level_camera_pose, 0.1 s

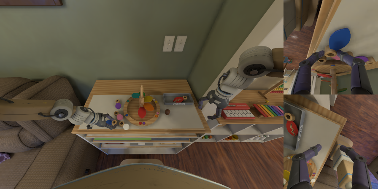R 352 459 274, 0 100 0, 36 0 -93, 50, tips 0 -34 146, 0 33 147. L -188 601 276, 43 87 25, -50 0 87, 29, tips 0 22 146, 0 -23 147. Base. Head 0 49. Camera 635, 0 75 66, 100 0 0
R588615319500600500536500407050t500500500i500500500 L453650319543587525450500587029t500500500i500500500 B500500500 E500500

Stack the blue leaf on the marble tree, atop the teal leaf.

R588615318500600500536500407050 L453651319543587525450500587012t500497499i500508497
